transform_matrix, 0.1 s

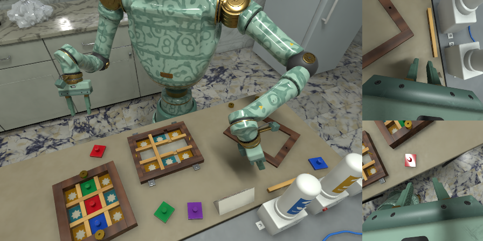R 441 -259 133, 39 16 -91, 42 -91 2, 50. L 447 444 89, -1 48 -88, 96 26 13, 22. Base. Camera 919 288 761, -65 -18 -74, -28 96 1
right matrix: 0.819 0.423 0.387 0.441 0.391 -0.906 0.162 -0.259 0.419 0.019 -0.908 0.133; gripper: 0.050
left matrix: -0.294 0.956 -0.007 0.447 0.838 0.261 0.478 0.444 0.459 0.135 -0.878 0.089; gripper: 0.022
base: 0.000 0.000 0.000

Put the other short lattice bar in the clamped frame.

right matrix: 0.820 0.422 0.387 0.440 0.391 -0.906 0.161 -0.259 0.419 0.019 -0.908 0.133
left matrix: -0.437 0.897 -0.069 0.446 0.769 0.413 0.487 0.498 0.466 0.160 -0.870 0.087
